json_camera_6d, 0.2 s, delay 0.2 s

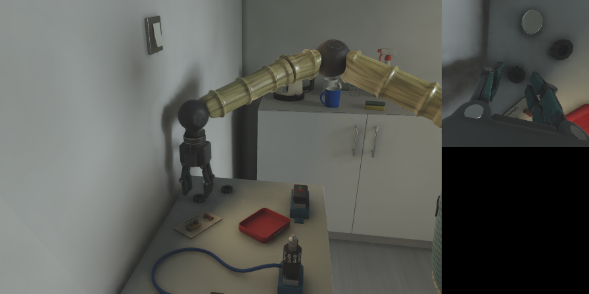R -70 124 1121, 3 92 38, 95 9 -28, 53. Camera 1391, -3 -92 -39
{"arm": {"position": [-0.070, 0.124, 1.121], "rotation": [0.295, -0.374, 0.879, 0.955, 0.088, -0.283], "gripper": 0.053}}

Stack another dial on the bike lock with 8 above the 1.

{"arm": {"position": [-0.067, 0.139, 1.127], "rotation": [0.373, -0.365, 0.853, 0.927, 0.119, -0.355], "gripper": 0.053}}
